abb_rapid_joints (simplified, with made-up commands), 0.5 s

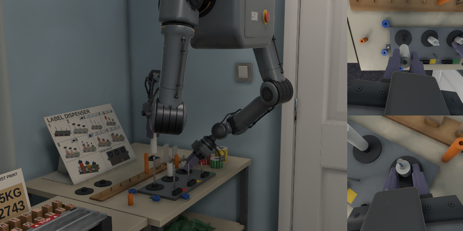R joints -25 -4 26 85 -52 -23 -25, 303 -223 815, 55 46 -70, 64 -77 0, 29. L joints 1 12 -52 115 6 -99 37, 314 1 1002, 17 -3 -98, -18 -98 0, 22. Torso joints 632. Base. Camera -547 1247 1347, 52 -84 -18, -85 -52 -2
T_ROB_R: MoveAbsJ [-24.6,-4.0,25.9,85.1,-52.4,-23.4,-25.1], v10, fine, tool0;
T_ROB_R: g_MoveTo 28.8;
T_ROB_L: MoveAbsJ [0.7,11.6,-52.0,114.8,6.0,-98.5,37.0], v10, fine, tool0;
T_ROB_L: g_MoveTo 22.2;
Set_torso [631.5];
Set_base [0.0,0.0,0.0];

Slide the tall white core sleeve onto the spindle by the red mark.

T_ROB_R: MoveAbsJ [-25.3,-4.3,26.0,87.4,-53.2,-24.2,-23.7], v20, fine, tool0;
T_ROB_R: g_MoveTo 35.4;
T_ROB_L: MoveAbsJ [0.1,12.1,-52.1,113.5,6.0,-96.6,37.0], v30, fine, tool0;
T_ROB_L: g_MoveTo 0.0;
